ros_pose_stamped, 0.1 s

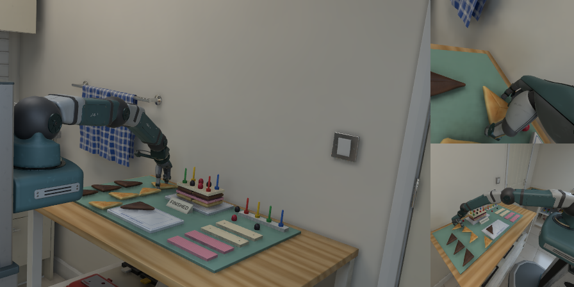R 781 304 25, 0 -1 -100, 93 38 0, 44, tips 15 6 125, 15 87 126, 6 44 74. Base. Camera -469 -996 572, 76 63 -19, 65 -75 10
pose: {position: {x: 0.7811, y: 0.3040, z: 0.0250}, orientation: {x: 0.557, y: 0.830, z: -0.001, w: 0.003}}
gripper: {position: 0.0440}
thumb: {thumb_x: 0.0150, thumb_y: 0.0062, thumb_z: 0.1247}
index: {index_x: 0.0149, index_y: 0.0867, index_z: 0.1257}
middle: {middle_x: 0.0061, middle_y: 0.0438, middle_z: 0.0745}
base: {forward: 0.0000, left: 0.0000, turn_left: 0.000}

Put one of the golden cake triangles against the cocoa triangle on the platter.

pose: {position: {x: 0.7811, y: 0.3041, z: 0.0268}, orientation: {x: 0.558, y: 0.830, z: -0.002, w: 0.004}}
gripper: {position: 0.0402}
thumb: {thumb_x: 0.0150, thumb_y: 0.0089, thumb_z: 0.1247}
index: {index_x: 0.0149, index_y: 0.0841, index_z: 0.1257}
middle: {middle_x: 0.0061, middle_y: 0.0438, middle_z: 0.0746}
